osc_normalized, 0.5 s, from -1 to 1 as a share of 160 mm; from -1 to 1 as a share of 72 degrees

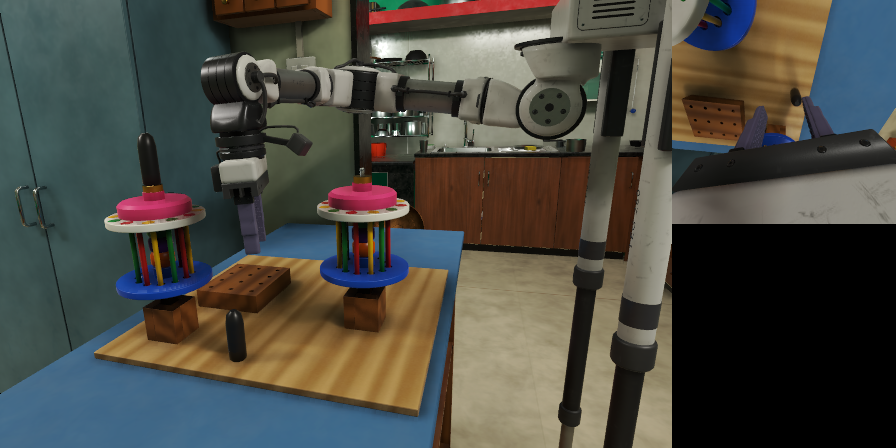R 662 322 995, -5 -2 -100, -34 94 0, 50. Base. Camera 351 862 1172, 31 -92 -25, -95 -31 -4

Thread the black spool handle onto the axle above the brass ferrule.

[0.169, 0.172, -0.444, 0.013, -0.027, 0.114, 0.09, 0.000, 0.000, 0.000]
